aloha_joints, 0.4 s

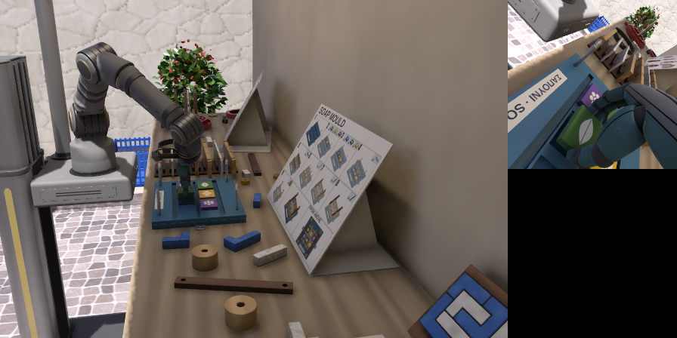R joints 74 40 29 88 7 83 -139, 330 -258 49, 2 0 -100, 1 100 0, 49, tips 12 8 105, 18 70 105, 3 70 106. Torso joints 534. Base. Camera 306 -1426 490, 17 93 -32, 98 -18 0
[1.286, 0.696, 0.504, 1.533, 0.129, 1.450, -2.421, 0.61, 0.012, 0.008, 0.105, 0.018, 0.070, 0.105, 0.003, 0.070, 0.106, 0.534, 0.000, 0.000, 0.000]

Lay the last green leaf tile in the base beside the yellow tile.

[1.287, 0.709, 0.501, 1.543, 0.128, 1.424, -2.432, 0.43, 0.013, 0.026, 0.102, 0.018, 0.059, 0.105, 0.003, 0.063, 0.104, 0.534, 0.000, 0.000, 0.000]
